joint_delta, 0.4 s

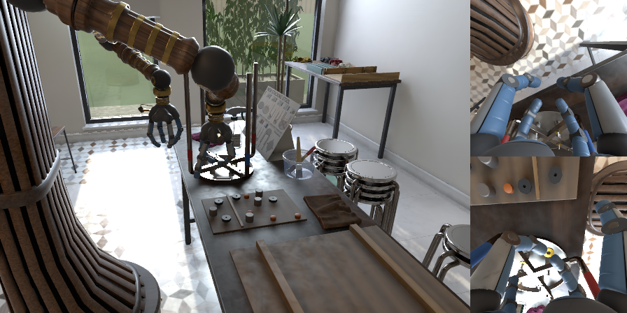R joints 21 67 -113 94 64 -71 -49, 563 25 101, -1 -1 -100, -66 75 0, 15, tips 0 -17 162, 121 0 174, 0 18 163, -121 0 174. L joints 79 67 -132 128 44 -75 -11, 392 294 109, 0 0 -100, -27 96 0, 52, tips 0 36 179, 36 0 179, 0 -35 179, -36 0 179. Torso joints 498. Base. Camera 301 -1199 685, 24 88 -40, 96 -26 1

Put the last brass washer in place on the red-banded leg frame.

R379498555351549511403485t500502498i500500500m500496497r500500500 L500499499500499501500501t500500500i500500500m500500500r500500500 T501 B500500500
